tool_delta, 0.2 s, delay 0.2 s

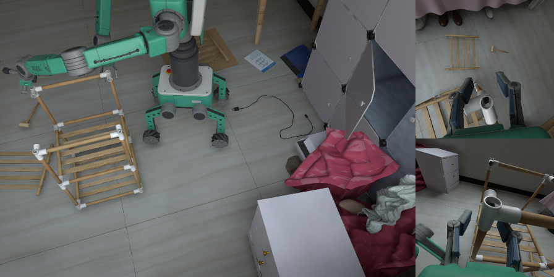R -504 1337 1262, 26 34 -90, -96 -1 -28, 52. L -896 1284 1151, -49 85 18, -14 -28 95, 46. Base. Camera 1449, 0 83 55, 100 0 0

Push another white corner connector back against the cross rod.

R499499480500500500499 L532520438500499500553 B500500500
